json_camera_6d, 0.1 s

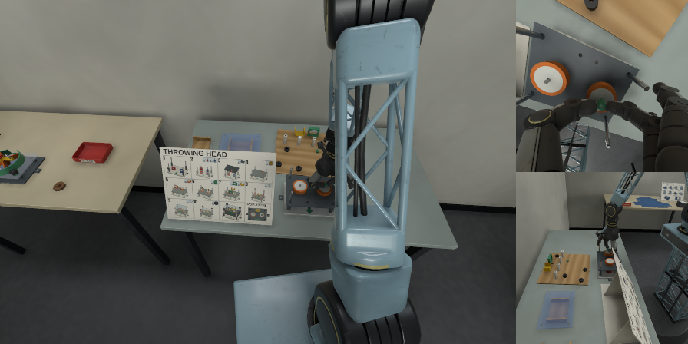R 264 52 952, 3 61 79, 96 -24 15, 12, tips 0 -20 158, 30 94 176, 0 15 160, -30 96 176. Base. Camera 1714, 0 -62 -79
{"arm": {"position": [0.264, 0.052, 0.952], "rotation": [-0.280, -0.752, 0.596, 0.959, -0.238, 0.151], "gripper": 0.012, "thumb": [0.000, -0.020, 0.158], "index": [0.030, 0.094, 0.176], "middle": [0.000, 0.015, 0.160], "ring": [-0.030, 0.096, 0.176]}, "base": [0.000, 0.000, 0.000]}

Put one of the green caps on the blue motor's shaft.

{"arm": {"position": [0.265, 0.053, 0.953], "rotation": [-0.280, -0.752, 0.596, 0.960, -0.238, 0.151], "gripper": 0.000, "thumb": [0.000, -0.017, 0.157], "index": [0.030, 0.095, 0.176], "middle": [0.000, 0.010, 0.158], "ring": [-0.030, 0.095, 0.176]}, "base": [0.000, 0.000, 0.000]}
